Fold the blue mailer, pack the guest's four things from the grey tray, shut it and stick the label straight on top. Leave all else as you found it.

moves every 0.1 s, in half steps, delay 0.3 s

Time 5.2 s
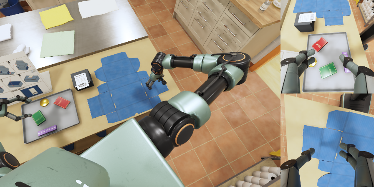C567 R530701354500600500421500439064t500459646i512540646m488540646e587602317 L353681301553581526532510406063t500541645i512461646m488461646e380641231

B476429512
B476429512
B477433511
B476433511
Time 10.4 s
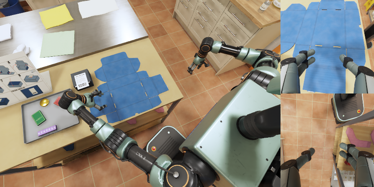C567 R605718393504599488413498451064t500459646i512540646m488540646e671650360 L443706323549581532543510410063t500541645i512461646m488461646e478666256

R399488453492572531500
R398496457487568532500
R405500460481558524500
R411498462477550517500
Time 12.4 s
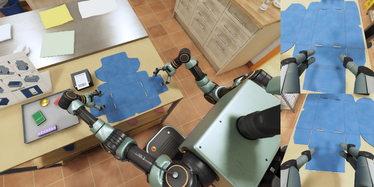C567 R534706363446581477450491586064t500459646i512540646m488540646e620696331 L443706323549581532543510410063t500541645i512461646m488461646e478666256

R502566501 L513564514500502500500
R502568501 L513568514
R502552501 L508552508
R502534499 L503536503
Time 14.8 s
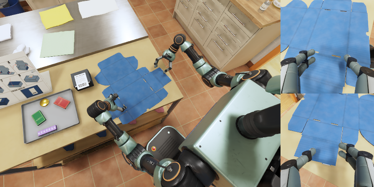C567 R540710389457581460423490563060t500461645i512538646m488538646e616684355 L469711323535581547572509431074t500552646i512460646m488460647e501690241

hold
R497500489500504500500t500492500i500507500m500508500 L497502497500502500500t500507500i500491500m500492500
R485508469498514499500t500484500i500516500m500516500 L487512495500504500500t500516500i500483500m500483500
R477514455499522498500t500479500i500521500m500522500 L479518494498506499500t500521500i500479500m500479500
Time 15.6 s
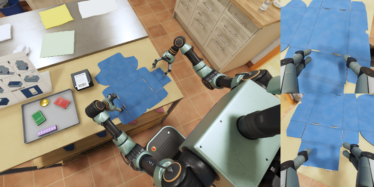C567 R537711384454581463428492569089t500446645i512553647m488553646e616687350 L467712322537581546570508429091t500555646i512447647m488446647e499689242

R475518454498524499500t500500501 L486516496500504500500t500500499
R481518462498520499500t500501500 L493516496
R492520477t500501500 L499514498
R498524491 L502512499
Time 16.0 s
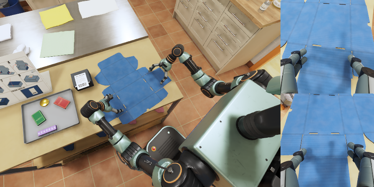C567 R531715374449581470441493581108t500436645i512561647m488562646e615693339 L462716322541581543566506425108t500564646i512439647m488438647e495686243

R502526501 L502512501
R502522501 L502514501t500500501
R503514503 L502516499
R502514509502496499500 L502518499
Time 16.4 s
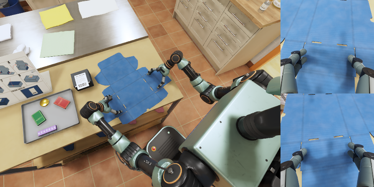C567 R528719369447581474449494586107t500437645i512561647m488562646e614695331 L461720321541581542565506425107t500563645i512439647m488438647e495686244

R501512519504490499500 L504518499499498502500
R503512528504486499500t500501501 L513518497501494502500
R504512532502486499500 L526518496501486502500
R504512532502486499500t500505502m500502500 L538518496501482502500
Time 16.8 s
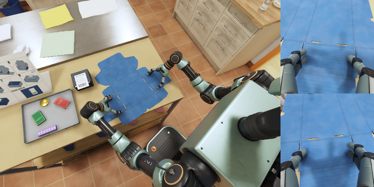C567 R528721370447580473448495585108t500436645i512561647m488562646e613695332 L461721321542581542565505424107t500563645i512439647m488438647e494685245

R504512530502486501500t500506502 L545518495501480502500
R504508526502488501500t500507502 L540512496501482502500m500502501
R504498516t500508502m500503500 L527502499503488503500
R502476507 L514480502m500504501
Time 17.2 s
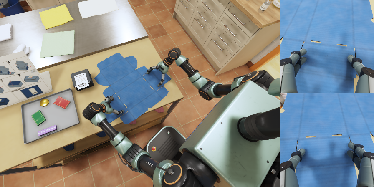C567 R527721375450581469440494580111t500433645i512561647m488560646e610692338 L464721321539581544570505429108t500563645i512439647m488437646e498688242

R501442502t500508501m500501500 L506446502m500504501
R502432499t500501500m500499500 L503434497m500501500
R503458495t500497499 L503460495
L503488497500500500500m500499500
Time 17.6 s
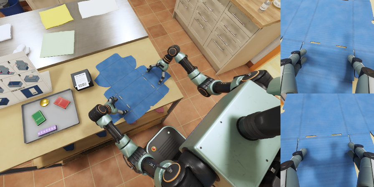C567 R528719378452581466436495577107t500438646i512561647m488563646e609691342 L469720321535581547576505435108t500563646i512439647m488438647e503692238

hold
hold
hold
hold
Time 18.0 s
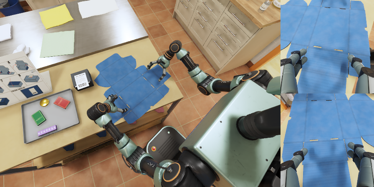C567 R528710378452581467436493577106t500438646i512561647m488562646e609690344 L469711320534581548576506436107t500563646i512439647m488439647e502691239

L502498499
L502498501
hold
hold
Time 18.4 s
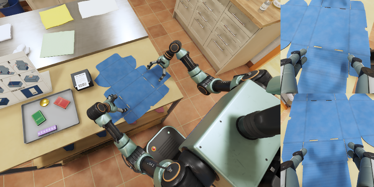C567 R528711378452581467436494577107t500437646i512561647m488562646e609690344 L469711321534581548576506435108t500563646i512439647m488438647e501691239

L501498498
R502498499t500503500i500496500m500496500 L501498496502502501500t500497500i500503500m500503500
R510498494507490506500t500512500i500488500m500488500 L503500488507510506500t500488500i500512500m500511500
R518500488511480513500i500488500m500488500 L507502481513522512500i500512500m500511500
R522502485514474518500t500509500i500488500m500488500 L510502476519528515500t500491500i500512500m500511500
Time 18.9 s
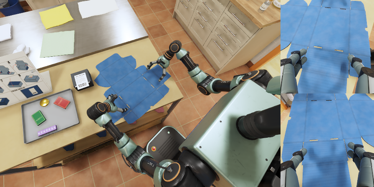C567 R528711378452581467436494577107t500437646i512561647m488562646e609690344 L469711321534581548576506435108t500563646i512439647m488438647e501691239

R525502484516472519500t500505500i500488500m500488500 L509502473519530515500t500495500i500512500m500511500
R525502484516472519500t500504500i500488500m500488500 L509500475519528513500t500496500i500512500m500512500
R522502485514474518500t500505500i500488500m500488500 L508502477519528513500t500495500i500512500m500512500
R522502487514474518500t500507500i500488500m500488500 L508502477519530513500t500493500i500512500m500512500
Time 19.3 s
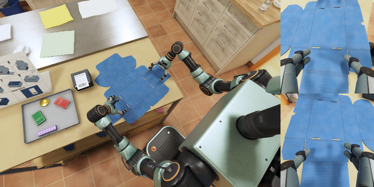C567 R531711376449579466429483568085t500448646i512550646m488551646e614691343 L470712318535579550566517427086t500552646i512450647m488449647e502692234

R522502487516474519500t500509500i500488500m500488500 L509502475519528513500t500491500i500512500m500512500
R524502486516472519500t500509500i500488500m500488500 L507502475519528513500t500491500i500512500m500512500
R525502484514472516500t500511500i500488500m500488500 L509502475519528515500t500491500i500512500m500512500
R522502485514472516500t500512500i500490500m500489500 L509502475519530515500t500489500i500511500m500512500
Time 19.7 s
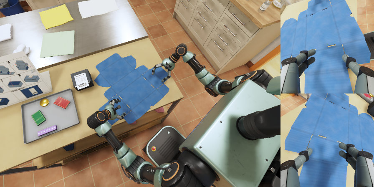C567 R535712373446576464420467550066t500453646i512536647m488537646e622691342 L472712313538576553547534418067t500547646i512464647m488462647e501692227

R522502487516474519500t500512500i500495500m500495500 L509502475519530513500t500488500i500505500m500506500
R524502486514474518500t500512500i500496500m500496500 L506502477517528513500t500487500i500504500m500505500
R524502486514472518500t500503499 L509502475519528515500i500501500m500501500
R524502486516472519500t500509497i500491498m500490498 L509502475519530515500t500494498i500506498m500507498
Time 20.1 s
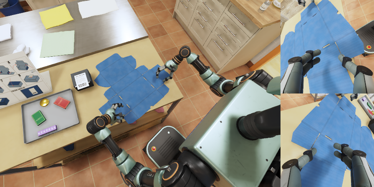C567 R540712371444573462417452529040t500466646i512523647m488523647e630690342 L473713308541572555525549417043t500536646i512477647m488476647e500692219

R522502485516474519500t500505500i500499500m500499500 L509502475519530513500t500497500i500501500m500502500
R522502485514474518500t500509498i500495498m500495498 L508502477519528513500t500494498i500504499m500504499
R522502485514472518500t500499501i500503501m500503501 L508502477519528513500t500488497i500507498m500507498
R522500487516474517500t500500501i500503501 L508502477519528513500t500499500i500500501m500499500
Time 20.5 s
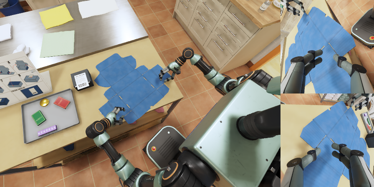C567 R545713368442570458421439507026t500475645i512518646m488519646e638689342 L475713303546570555502562421026t500524646i512481646m488480647e499690213

R522502487516474517500 L509502475519528515500t500502501i500497501m500497501
R524502486514474518500 L508502477519528515500
R524502486514472518500m500501500 L508502477517530515500
R524502486516472519500 L509502475517530513500
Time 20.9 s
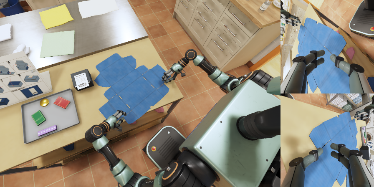C567 R549713365442567455431430484020t500480645i512517646m488517646e644687342 L476714299551566555480571433012t500515643i512486645m488486645e499689208

R520502487514474516500 L508500477517528513500
R515500491510482511500 L504500485512518509500
R505498495 L502498494505506503500
hold
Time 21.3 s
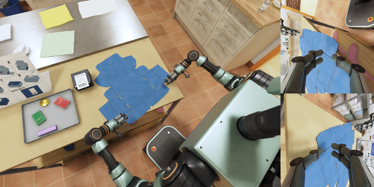C567 R554714362442565451446424464021t500480646i512519647m488519647e650684342 L478715294555565552459576449021t500520645i512482647m488481647e498688205

hold
R502506494 L506516500500502500500
R501516490500502500500 L510532503
R501522490 L511526505
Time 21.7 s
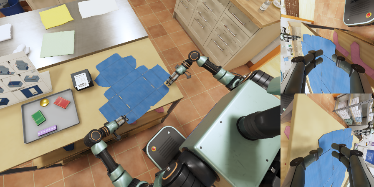C567 R555714361443564449452424457021t500480646i512519647m488519647e651684342 L478715292557564552452577457022t500520645i512481647m488481647e498687203

R501518490 L513506507
R497510489 L512498509
R491502487 L512496509
R488498489 L509490506
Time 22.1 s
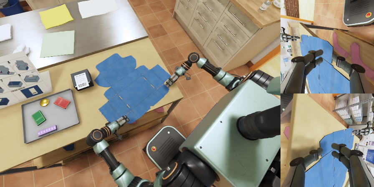C567 R555717360443564449452423457021t500480646i512519647m488519647e651685340 L480719293557564551452577458022t500520645i512481647m488481647e500689205

R488494491 L504484501
R490488491 L504478501t500498500
R492480492 L507472504t500496500
R494472492 L513468507t500494499
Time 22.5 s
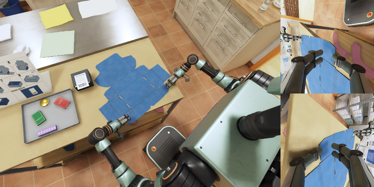C567 R554719358443565449452424457022t500479646i512519647m488519647e649687338 L482719295557564551452576457023t500522646i512481647m488481647e501690207

R492464490t500506499 L516464510t500493499
R488458484t500507498 L519462515t500491498
R480456480t500509498 L524462519t500491498
R474456474t500510498 L531466525t500491498
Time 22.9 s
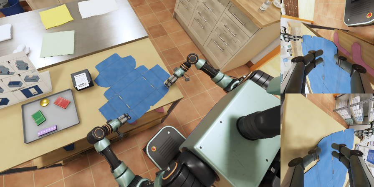C567 R553715357444565450451424457027t500475647i512519647m488519647e649687338 L482714295557565551452576457027t500525647i512481647m488481647e500689206

R467460469t500509498 L534472528
R462468465 L534476528
R467474469 L525480521t500503502
R504486501t500498501 L494490490t500505502
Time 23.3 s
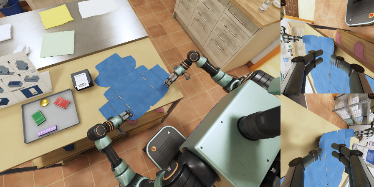C567 R550707355444566450451425456021t500481645i512519647m488519647e647687340 L485706298556565551451576457017t500515644i512481647m488481647e500690209

R543502534t500495502 L459504458t500505501
R558530546 L449532449t500504501
R549556540t500496501 L457556458
R532572527 L470572471
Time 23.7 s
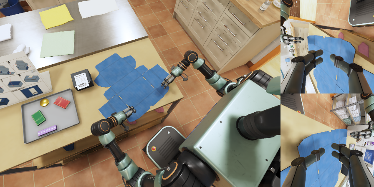C567 R545702350443565449452424457016t500485644i512519647m488519647e641690338 L489702302557564551452577457017t500516645i512481647m488481647e502692213

R515572514 L483572485499500502500t500501500
R492544490508500492500 L509544506492500508500
R474510473514502485500 L529510522487498517500
R475494471516510494500 L534494521495492517500
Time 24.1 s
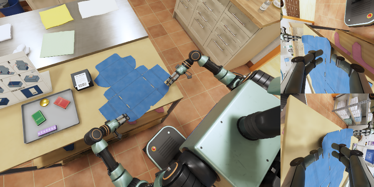C567 R555712359443564449452423457021t500480645i512519647m488519647e652683342 L480713293557564551452577457021t500519646i512481647m488481647e497687204

R484492473515518506500 L530492512509482515500
R496494476513526520500 L524494502522474510500
R502496478510532532500 L520496495531470506500
R505498481509534536500 L519498492536466505500
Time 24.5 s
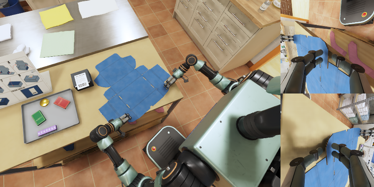C567 R551718356445571455447429453021t500480645i512519647m488519647e646689335 L483718296551571549447570453022t500520645i512481647m488481647e504691208

R505496483510532534500 L518498494536468505500
R503496490507520522500 L511498497524478504500
hold
R498500501501502502500
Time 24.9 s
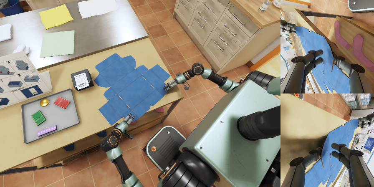C567 R550717352426562475451424458022t500480645i512519647m488519647e662684326 L487717297534562571452576456022t500520645i512481647m488481647e512688190

hold
R501500498 L500498500
Rt500504500i500495500m500496500 Lt500496500i500504500m500504500
Rt500505500m500495500 Lt500495500i500505500m500505500
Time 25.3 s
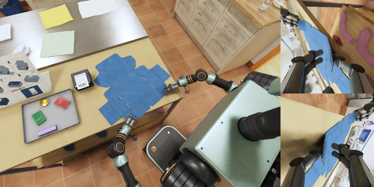C567 R550716351418555484455420460022t500480645i512519647m488519647e667681321 L488717296526555580455580460022t500520645i512481647m488481647e516685183

Rt500505500i500494500m500495500 Lt500495500i500505500m500505500
Rt500505500i500494500m500495500 Lt500495500i500505500m500505500
Rt500505500i500494500m500495500 Lt500495500i500505500m500505500
Rt500505500i500494500m500495500 Lt500495500i500505500m500505500
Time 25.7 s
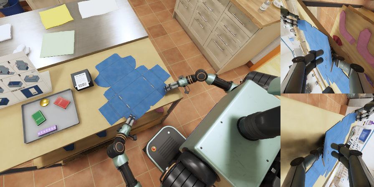C567 R550716351418555484455420460017t500482646i512516647m488517647e667681321 L488717297526555580455580460017t500518646i512484647m488484647e516685183

Rt500500499i500494500m500495500 Lt500495500i500505500m500505500
Rt500498500i500494500m500495500 Lt500495500i500505500m500506500
R498496501497500497500t500498500m500495500 L500496500497500497500t500495500i500505500m500506500
R488488507489496480500t500505498i500497498m500497498 L498488508480500491500t500495497i500504498m500503498
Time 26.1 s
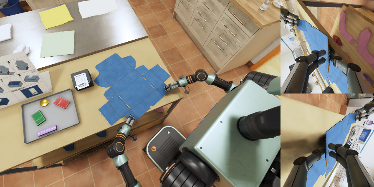C567 R550717351418555484455420460006t500488646i512510647m488511647e667681321 L488717297526555580455580460006t500512646i512489647m488489647e516685183

R475480516481494462500t500516493i500491494m500491495 L493478517461500484500t500486492i500510494m500510494
R471480523470496457500t500524488i500485491m500486492 L486476523453498473500t500477486i500516490m500516490
R475484524461500459500t500523487i500483490m500484491 L480482522455496465500t500476486i500517491m500518491
R482486522453504465500t500522488i500483491 L481488516464496457500m500518491
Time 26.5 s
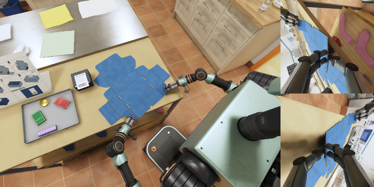C567 R549716351421558481451421462002t500486646i512504647m488506646e664683323 L488716297528558576457579455000t500510646i512493647m488493647e514687186

R487490519447508472500 L482490512469494453500
R489496518448512476500 L481494508472488449500
R491498518448516478500 L481496508474484450500
R492500516446520477500 L484498506474480450500
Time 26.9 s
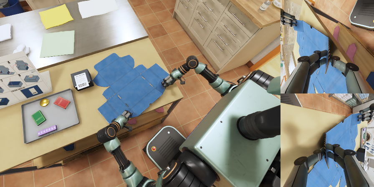C567 R545713356440571463430431482000t500490644i512503645m488505645e643691332 L485713301542571557476569432000t500508645i512495645m488493646e507692207

R495504513448522478500 L484500504476478450500
R497506512450526479500 L487502501475474452500i500514493m500519491
R497506510454530480500 L490504499474470456500
R498506508454532478500i500485492m500482491 L492504500474468458500
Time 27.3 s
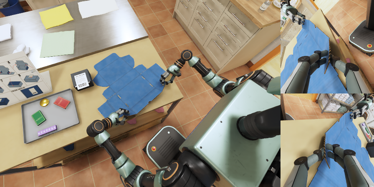C567 R543712359445562444420442514000t500490644i512503645m488506645e633691340 L482712303561562550507558419000t500508645i512495645m488492646e500691217

R498506506455534476500 L492504500472468457500
R499506504458534472500 L494504500469468459500m500521490
R499508502459532468500 L496502501467470462500
R499506502458530464500 L496502499462472463500
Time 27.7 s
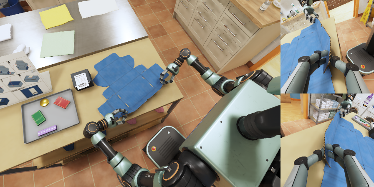C567 R543712362441549436419465547000t500490644i512502645m488506645e632690342 L479713304569549553541534415000t500508645i512496645m488491646e497690218

R498506501460528463500 L496500501462472465500
R495506503463526461500i500486493 L495500503459474467500
R495506503464526457500 L497500503455474467500i500512494m500522489
R495508503466526456500 L497500505454474469500
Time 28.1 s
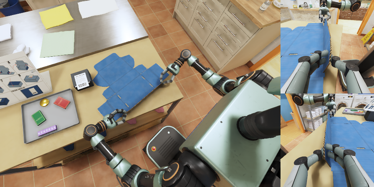C567 R542712363437543436429499570000t500490644i512502645m488507645e633690342 L478713304570543557564500423000t500508645i512496645m488491647e497690218

R495508503467526454500i500488494 L494498507452476469500
R495510505467522452500 L494498509451478473500
R493510504468520448500 L493500511449480474500
R493512504471518447500 L493502513449482474500i500510495m500524487
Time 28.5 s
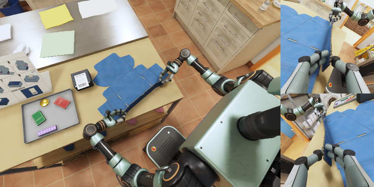C567 R541712364437544436447536577000t500490644i512502644m488507645e631690343 L477713305569545557573463442000t500508645i512497645m488491647e496690219

R493514504469516446500 L493502513447484472500
R492518508464512449500i500490496m500480490 L492506514448490470500
R484512512464506455500 L489508518452494469500
R488508507475502471500i500488494m500480489 L494506515469498477500
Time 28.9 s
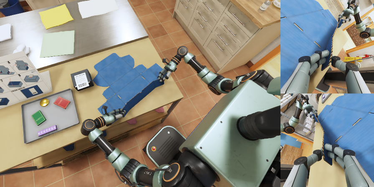C567 R538712366443550435476566571000t500489645i512501644m488507645e625689345 L475713307570550551569434471000t500508645i512497644m488490647e494689225

hold
L504498499496500499500
R502500494501500498500
hold
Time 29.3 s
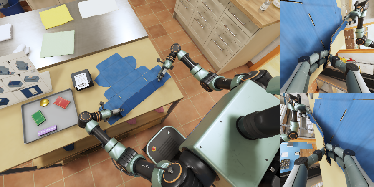C567 R536714368454549426502584555000t500490644i512502645m488507646e613687349 L473715310578550539555416498000t500508644i512496645m488491647e490685237

hold
R504498493520500520500t500520489i500489495 L507496496523502516500t500479488i500510496m500521489
R509494488537498539500t500518491i500491497m500482491 L511492490543504534500t500481489i500508497m500519490
R515492483543494549500t500516492i500492497m500484492 L516490486553506541500t500483491i500507497
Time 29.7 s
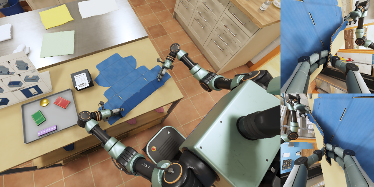C567 R537714368455550426503584554000t500490644i512502645m488507646e612687349 L473715310578550538554416500000t500508645i512496645m488491647e490685238

R517494484542488554500t500515493m500486493 L515492483556510538500t500485492i500508497m500518491
R514498487540484554500t500514493 L512496485557516534500t500486493i500508497m500517492
R513502489537480555500t500513494i500492497m500487494 L509500488558522532500m500516492
R513502491538474553500 L509500488555526533500t500487493i500508497
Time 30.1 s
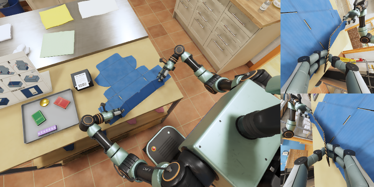C567 R538713367445553436485570570000t500490644i512504646m488506645e623690345 L474714309569553550569431479000t500507644i512494646m488492646e494688228

R511504490539472548500 L509500490549528534500t500487494m500515493
R508504492545470535500t500512494i500492496 L508500494539530541500i500508497
R503504495552472522500t500512495m500488494 L504498499526528550500m500514493
R499504498558474509500 L503496505512526557500t500487494
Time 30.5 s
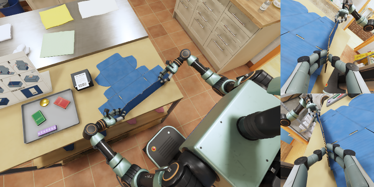C567 R540713365434546441453537580000t500490644i512504646m488506645e633690342 L476713306565546561576463447000t500507644i512493646m488492646e497690217

R496502501563476498500 L504496509503526561500m500513494
R491502502561476487500 L502496515492524560500
R486502505560474483500 L501496519487524559500
R480500505552464493500t500510495i500489495 L498494524496534553500t500488494i500512495m500512494
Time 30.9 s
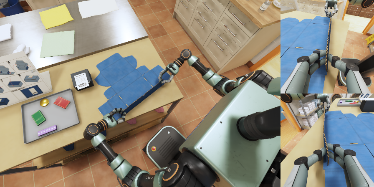C567 R540712364437555445433498574000t500491644i512505646m488506645e634690341 L476713305560556558569502427000t500507644i512492647m488493646e498690217

R478500507542454507500 L497496526510546542500
R474502505537446516500 L499496529518554534500
R472502503535444517500 L501496527520556532500
R473500499534444519500 L503496528523556531500
